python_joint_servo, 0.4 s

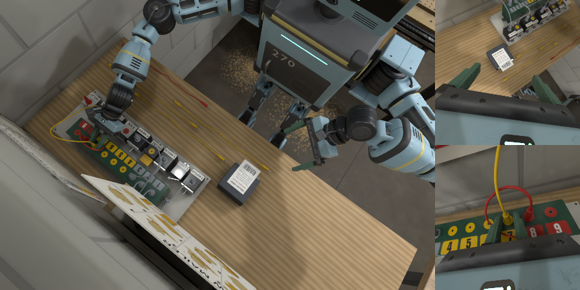R joints 88 47 -94 63 -126 25 41, 719 -419 105, 80 -1 -60, 0 -100 1, 25. L joints 111 60 -75 135 -89 72 -147, 385 153 330, 41 -42 -81, -72 -70 -1, 110. Torso joints 499. Base. Camera 775 92 1140, -30 -14 -94, -60 79 7
right.servo_j([1.537, 0.818, -1.635, 1.101, -2.205, 0.439, 0.717])
right.gripper.move(0.025)
left.servo_j([1.943, 1.044, -1.304, 2.355, -1.561, 1.263, -2.565])
left.gripper.move(0.110)
torso.move(0.499)
base.move(0.000, 0.000, 0.000)

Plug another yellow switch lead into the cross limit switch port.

right.servo_j([1.542, 0.849, -1.628, 1.159, -2.227, 0.469, 0.742])
left.servo_j([1.963, 0.986, -1.314, 2.320, -1.538, 1.316, -2.460])
left.gripper.move(0.072)
